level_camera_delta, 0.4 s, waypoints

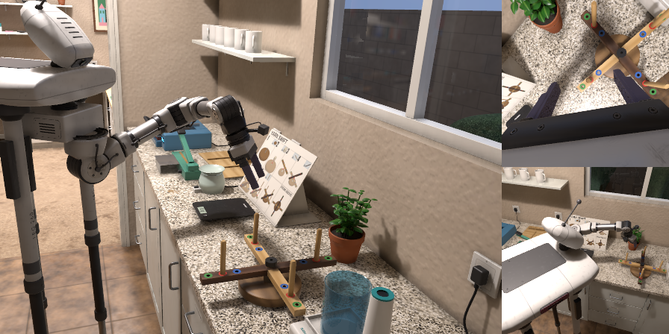R 38 459 1230, 44 89 -9, -19 0 -98, 90. Base. Camera 1626, 1 33 95, 100 -4 0

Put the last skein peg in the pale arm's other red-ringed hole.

R503446499500501500520 B500500500
